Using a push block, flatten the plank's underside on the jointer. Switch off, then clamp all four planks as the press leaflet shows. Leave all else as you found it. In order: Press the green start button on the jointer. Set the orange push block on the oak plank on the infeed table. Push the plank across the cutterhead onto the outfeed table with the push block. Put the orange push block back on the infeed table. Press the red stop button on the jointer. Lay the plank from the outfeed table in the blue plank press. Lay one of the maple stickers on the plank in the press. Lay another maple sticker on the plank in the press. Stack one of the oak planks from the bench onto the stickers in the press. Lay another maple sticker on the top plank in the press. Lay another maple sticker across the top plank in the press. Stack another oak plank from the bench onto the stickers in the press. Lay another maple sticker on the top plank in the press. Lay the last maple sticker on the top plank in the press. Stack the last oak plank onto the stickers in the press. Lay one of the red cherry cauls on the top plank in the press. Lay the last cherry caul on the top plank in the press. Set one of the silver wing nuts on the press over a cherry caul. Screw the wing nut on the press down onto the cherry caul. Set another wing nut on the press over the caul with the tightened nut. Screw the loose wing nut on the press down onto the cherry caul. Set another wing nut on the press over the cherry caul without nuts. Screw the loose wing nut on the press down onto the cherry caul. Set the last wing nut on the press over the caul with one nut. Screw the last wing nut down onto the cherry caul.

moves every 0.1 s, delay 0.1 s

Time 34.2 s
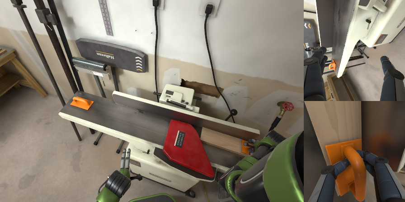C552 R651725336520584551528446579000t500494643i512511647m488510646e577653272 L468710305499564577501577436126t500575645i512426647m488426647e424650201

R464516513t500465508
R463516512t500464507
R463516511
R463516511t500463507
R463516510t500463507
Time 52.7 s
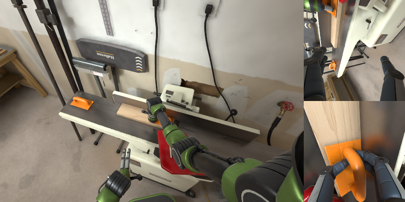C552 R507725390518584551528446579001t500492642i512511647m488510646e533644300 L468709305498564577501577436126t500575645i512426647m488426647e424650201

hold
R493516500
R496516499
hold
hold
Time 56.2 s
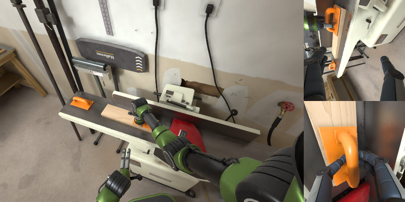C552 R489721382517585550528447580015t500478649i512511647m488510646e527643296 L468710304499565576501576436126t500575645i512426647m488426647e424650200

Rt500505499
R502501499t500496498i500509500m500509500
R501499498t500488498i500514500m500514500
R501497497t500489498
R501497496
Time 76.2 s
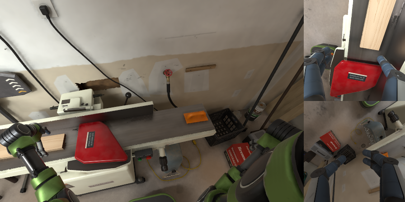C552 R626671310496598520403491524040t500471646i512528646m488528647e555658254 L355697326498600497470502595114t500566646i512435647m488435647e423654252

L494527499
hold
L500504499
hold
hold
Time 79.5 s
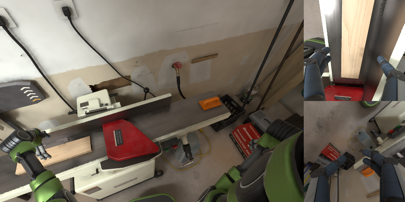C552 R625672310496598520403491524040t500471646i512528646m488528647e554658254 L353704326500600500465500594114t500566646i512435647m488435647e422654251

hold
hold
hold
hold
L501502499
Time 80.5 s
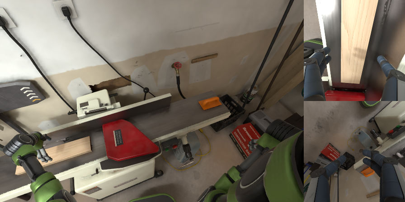C552 R625671310496598520403491524040t500471646i512528646m488528647e554658254 L352715324501600500466501594114t500566645i512435647m488435647e422654251

L498538495
L499532497
L501528498
L501519498
L500510499
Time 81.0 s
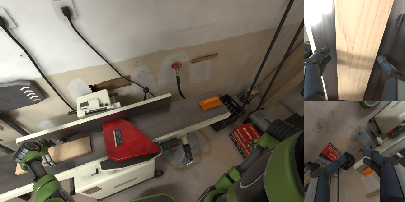C552 R625671310496598520403491524040t500471646i512528646m488528647e554658254 L351730323501600500466501594114t500566645i512435647m488435647e420653252

hold
L500501499
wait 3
Lt500496500i500503500m500503500
Lt500495500i500504500m500504500
Lt500499500i500504500m500504500
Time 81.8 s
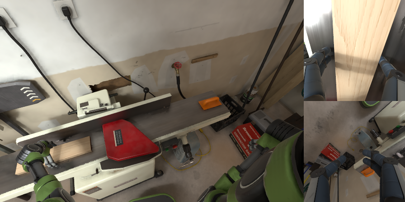C552 R625671310496598520403491524040t500471646i512528646m488528647e555658254 L351732322500600500466500594111t500565645i512437647m488437647e420653252

Lt500501500i500504499m500504499
Li500504499m500504499
Li500504500m500504500
Li500506500m500506500
Li500506500m500506500
Li500505500m500505500
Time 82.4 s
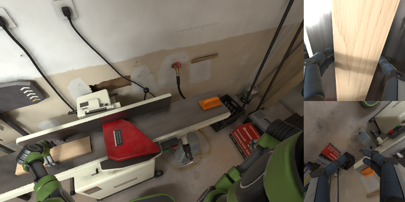C552 R625671310496598520403491524040t500471646i512528646m488528647e555658254 L351732322500600500466500594102t500565645i512447646m488447646e420653252

Li500506500m500506500
Li500506500m500506500
Lt500493502
Lt500477502i500515500m500515500
Lt500462500i500525498m500525498
Lt500458499i500530497m500530497
Lt500461499i500531497m500531497
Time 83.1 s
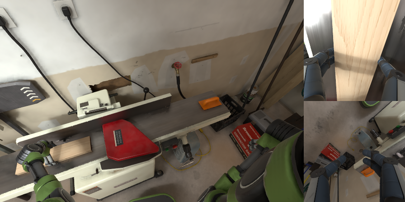C552 R625671310496598520403491524040t500471646i512528646m488528647e555658254 L351732322500600500466500594094t500561646i512450646m488450646e420653252

hold
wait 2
L500477500501501501500
L499455502502501503500
L498435508507501507500
L503426511511502510500
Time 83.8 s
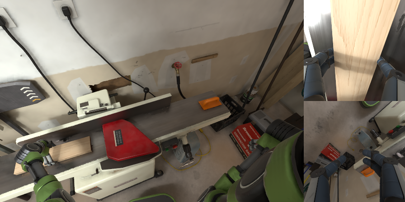C552 R626671310496598520403491524040t500471646i512528646m488528647e555658254 L351725323499600501467499594094t500561646i512450646m488450647e423654250

L514427514514503511500
L527431515516505511500
L540439515517506509500
L549445514518506507500
L555450511519507505500
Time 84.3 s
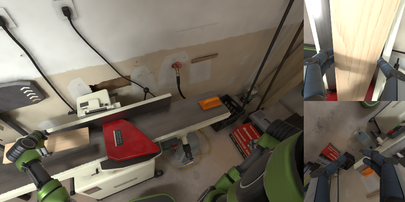C552 R625671310496598520403491524040t500471646i512528646m488528647e555658254 L358699329486597520473476593094t500560646i512450646m488450647e435657241

L559454508519507503500
L560456505519507502500
L561457503519506500500
L560456501519506498500
L557458499518506497500
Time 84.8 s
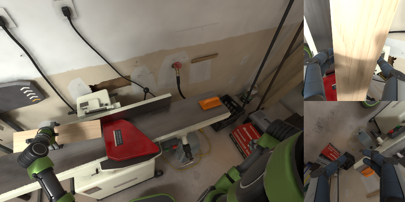C552 R625671310496598520403491524040t500471646i512528646m488528647e554658254 L381682333485588545483453586094t500560646i512450646m488449647e449658226

L541468498513504497500
L524481498
L509491498504501499500
hold
hold
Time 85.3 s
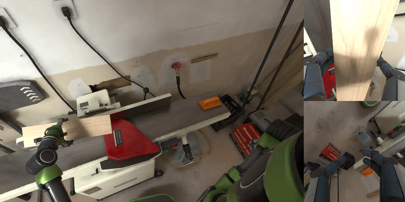C552 R625671311496598520403491524040t500471646i512528646m488528647e554658254 L394673334489581557485442580094t500560646i512449646m488449647e453657220

hold
R500499498 L501497498
R500494498e500495500 L501492498e500495500
R500487498e500487500 L501485499e499487501
R501480499e500480500 L500478499e499480501
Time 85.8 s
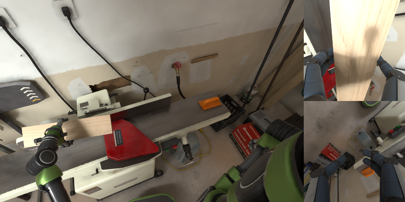C552 R625671310496598520403491524040t500471646i512528646m488528647e554657254 L394673333489581558485441580094t500560646i512449646m488449647e453656220

R501478499e500477500 L500476499e500478501
R500483499e500482500 L500481498e500482500
hold
hold
hold
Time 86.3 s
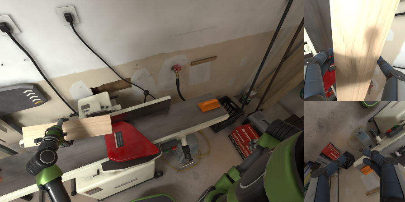C552 R625671311496598520403491524040t500471646i512528646m488528647e554658254 L394673334489581558485441580094t500560646i512449647m488449647e453657220

hold
hold
B500499494
B499496484
B497493472
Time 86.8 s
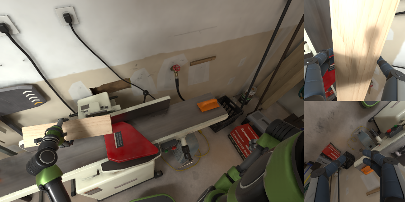C552 R625671311496598520403491524040t500471646i512528646m488528647e555658254 L394673333489581558485441580094t500560646i512449646m488449647e454657220

B496490461
B496488451
B495485442
B494484434
B493482428
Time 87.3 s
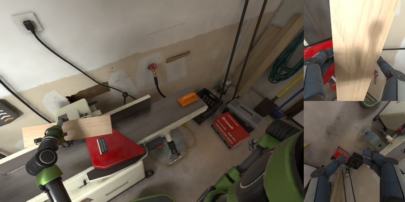C552 R625671310496598520403491524040t500471646i512528646m488528647e553658255 L394673333489581558485441580094t500560646i512449647m488449647e452657218

B493482424
B492481422
B492481421
B493481421
B493482424
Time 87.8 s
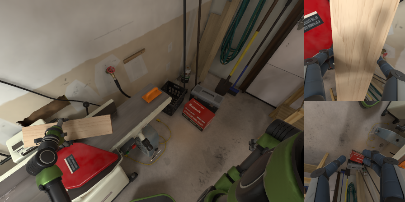C552 R625671310496598520403491524040t500471646i512528646m488528647e552658256 L394673333489581558485441580094t500560646i512449647m488449647e452657218

B493483429
B494484436
B495486443
B496488452
B497491463
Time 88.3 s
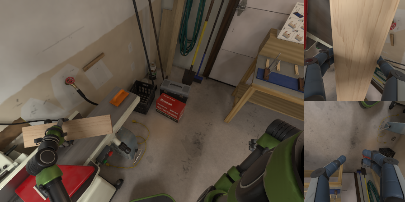C552 R625671310496598520403491524040t500471646i512528646m488528647e554658254 L394673333489581558485441580094t500560646i512449647m488449647e452657220

B498494474
B499496485
B500498493
B501498491
B502496481
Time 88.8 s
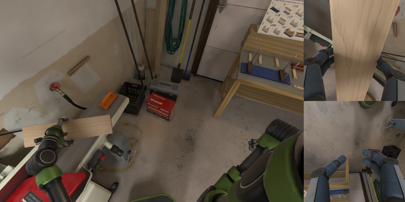C552 R625671311496598520403491524040t500471646i512528646m488528647e555658254 L394673334489581558485441580094t500560646i512449646m488449647e453657220

B504493468
B505490457
B506487447
B506485440
B507484433
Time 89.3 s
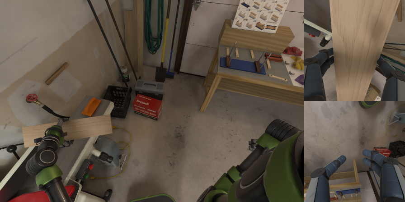C552 R625671311496598520403491524040t500471646i512528646m488528647e555658254 L394673334489581558485441580094t500560646i512449646m488449647e453657220

B507483427
B508482423
B508482421
B508482421
B508482422
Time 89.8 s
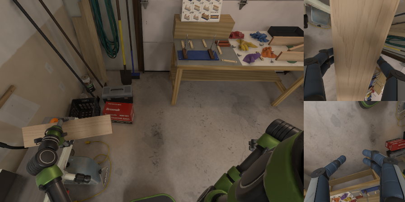C552 R625671310496598520403491524040t500471646i512528646m488528647e553658255 L394673333489581558485441580094t500560646i512449647m488449647e453657217

B508482425
B507484430
B506485437
B506487445
B505490454
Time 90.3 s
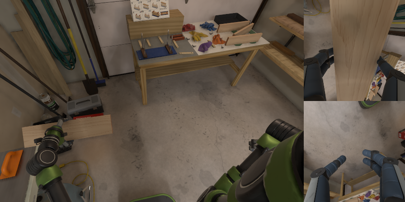C552 R625671310496598520403491524040t500471646i512528646m488528647e554658254 L394673333489581558485441580094t500560646i512449647m488449647e453657219

B504492464
B503494476
B502497487
hold
hold
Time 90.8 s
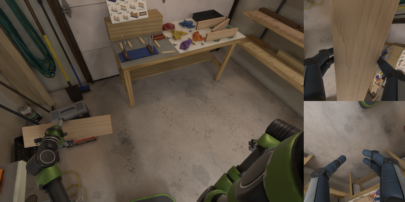C552 R625671310496598520403491524040t500471646i512528646m488528647e554658254 L394673333489581558485441580094t500560646i512449647m488449647e453657219

hold
R500499498
hold
hold
B501499500
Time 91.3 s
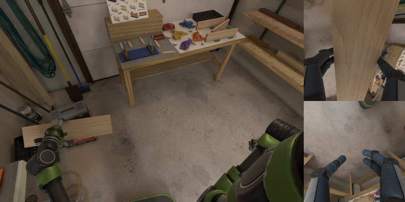C552 R625671310496598520403491524040t500471646i512528646m488528647e554658254 L394673333489581558485441580094t500560646i512449647m488449647e453657220

B505496500
B510492501
B516487502
B522483503
B527479503
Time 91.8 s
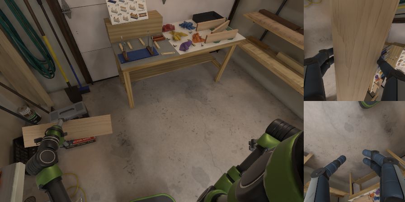C552 R625671311496598520403491524040t500471646i512528646m488528647e554658254 L394673334489581558485441579094t500560646i512449647m488449647e453657219

Lt500463499i500533496m500533496 B531475503
R501501501 B536472503
B540469504
B544466505
B547462505
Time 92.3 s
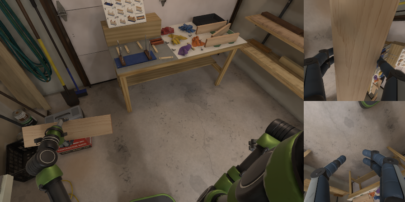C552 R625671311496598520403491524040t500471646i512528646m488528647e553658252 L394673334489581558485441579094t500560646i512449646m488449647e452657218

B550460505
B553458505
B555457506
B556456506
B557456506
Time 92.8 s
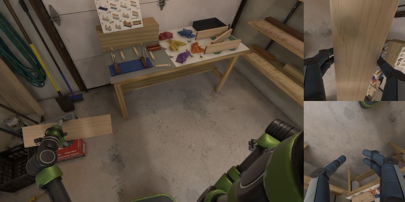C552 R625671311496598520403491524040t500471646i512528646m488528647e552658250 L394673334489581558485441580094t500560646i512450646m488449647e451657216

B558455506
B558455506
B557455506
B555456505
B553457505
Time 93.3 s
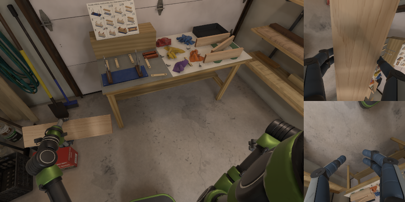C552 R625671310496598520403491524040t500471646i512528646m488528647e552658250 L394673333489581558485441580094t500560646i512450646m488449647e451657216

B551460505
B549462506
B546464505
B542467504
B538470504
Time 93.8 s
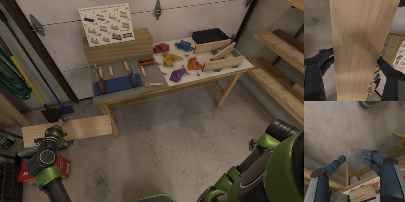C552 R625671310496598520403491524040t500471646i512528646m488528647e553658251 L394673333489581558485441580094t500560646i512450646m488449647e452657216

B534474504
B529477503
B524481502
B518485502
B513490502
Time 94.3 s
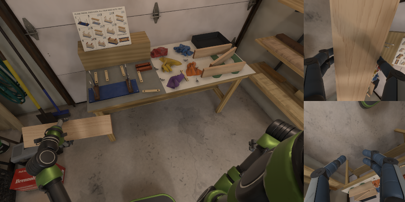C552 R625672310496598520403491524040t500471646i512528646m488528647e553658252 L394673333489581558485441580094t500560646i512450646m488449647e452657218

B508494501
B504497500
B503497500
B507493501
B513487502
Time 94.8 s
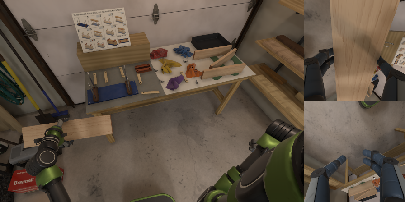C552 R626671311496598520403491524040t500471646i512528646m488528647e555658255 L394673334489581558485441579094t500560646i512449646m488449647e454657221

B519482502
B524477502
B528473503
B532469504
B536466504
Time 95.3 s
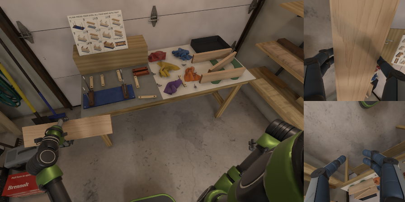C552 R625671311496598520403491524040t500471646i512528646m488528647e553658252 L394673334489581558485441579094t500560646i512450646m488449647e452657218

B539462504
B542459505
B545456505
B548454505
B550452506
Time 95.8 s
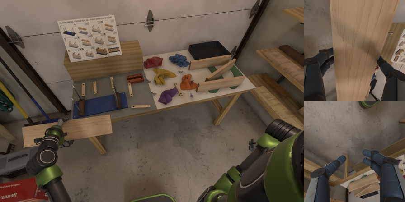C552 R625671311496598520403491524040t500471646i512528646m488528647e555658255 L394673334489581558485441579094t500560646i512450646m488449647e453657220

B552451506
B553450506
B553449506
B553449506
B552450506
